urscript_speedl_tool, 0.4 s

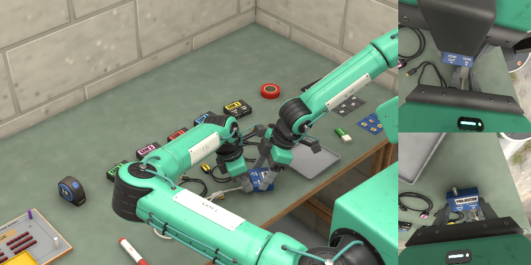R 143 1181 1292, -40 91 -5, 15 1 -99, 69. L 105 1186 1266, 34 94 6, 16 0 -99, 19. Camera 1209, -1 62 78, 100 2 0

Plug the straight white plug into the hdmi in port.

speedl(in_tool([0.001, 0.002, -0.001, 0.00, 0.02, -0.02]), a=5) # right
rq_move(117) # right
speedl(in_tool([-0.007, 0.001, -0.003, 0.01, -0.02, 0.00]), a=5) # left
rq_move(254) # left
